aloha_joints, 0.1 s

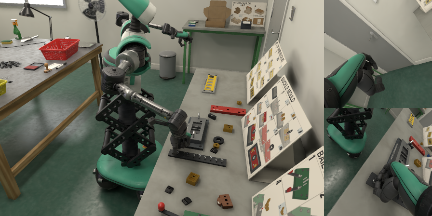R joints 96 113 -100 77 119 -86 -111, 214 -649 8, -6 -19 -98, 33 92 -20, 0, tips 18 36 106, 18 57 108, 6 44 74, -10 40 67, -21 39 60. L joints 79 117 -80 133 37 -34 51, 441 469 128, 37 24 -90, -92 -4 -39, 14, tips 17 -27 106, 17 -67 108, 6 -44 74, -10 -40 66, -21 -39 60. Torso joints 222. Base. Camera 92 -1482 731, 7 86 -51, 100 -8 -1
[1.386, 2.042, -1.396, 2.319, 0.654, -0.589, 0.897, 0.14, 0.017, -0.027, 0.106, 0.017, -0.067, 0.108, 0.006, -0.044, 0.074, -0.010, -0.040, 0.066, -0.021, -0.039, 0.060, 1.672, 1.976, -1.751, 1.351, 2.070, -1.496, -1.933, 0.00, 0.018, 0.036, 0.106, 0.018, 0.057, 0.108, 0.006, 0.044, 0.074, -0.010, 0.040, 0.067, -0.021, 0.039, 0.060, 0.222, 0.000, 0.000, 0.000]

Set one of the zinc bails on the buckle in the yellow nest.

[1.386, 2.042, -1.396, 2.317, 0.655, -0.588, 0.896, 0.14, 0.017, -0.027, 0.106, 0.017, -0.067, 0.108, 0.006, -0.044, 0.074, -0.010, -0.040, 0.066, -0.021, -0.039, 0.060, 1.697, 1.942, -1.784, 1.263, 2.166, -1.556, -1.994, 0.00, 0.018, 0.039, 0.106, 0.019, 0.053, 0.108, 0.006, 0.044, 0.074, -0.010, 0.040, 0.066, -0.021, 0.038, 0.059, 0.222, 0.000, 0.000, 0.000]
